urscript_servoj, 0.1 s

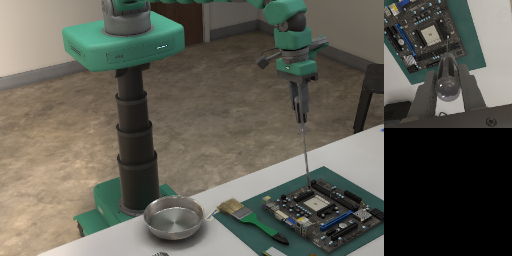R joints 7 28 -9 -1 1 30 -72, 830 99 247, 19 3 -98, -98 12 -19, 27. Torso joints 394. Camera 1759 -756 846, -77 44 -46, 52 85 -4
servoj([0.1154, 0.4908, -0.1593, -0.0243, 0.0207, 0.5219, -1.2480])
rq_move(192)
set_torso([0.394])

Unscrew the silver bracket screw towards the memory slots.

servoj([0.0101, 0.4661, -0.0898, 0.0176, 0.0238, 0.4914, -0.7694])
rq_move(254)
